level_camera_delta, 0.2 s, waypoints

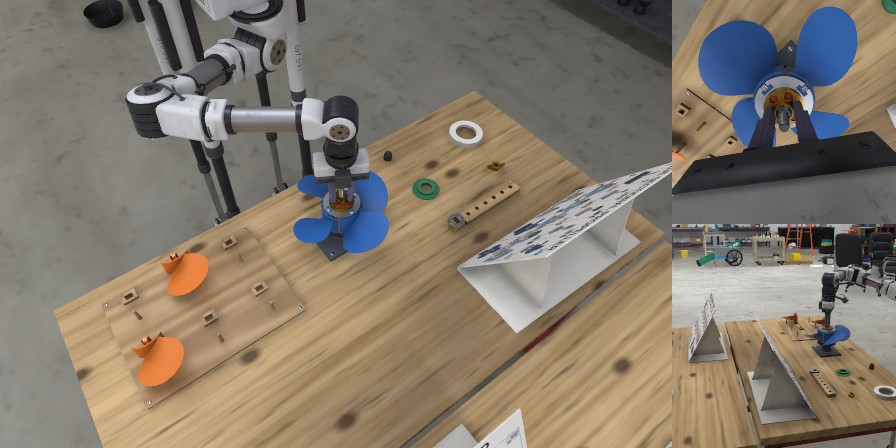R 3 803 639, 1 100 0, 99 -1 10, 26. Base. Camera 952, -1 82 57, 100 1 0

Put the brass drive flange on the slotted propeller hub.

R500500500500500500510 B500500500
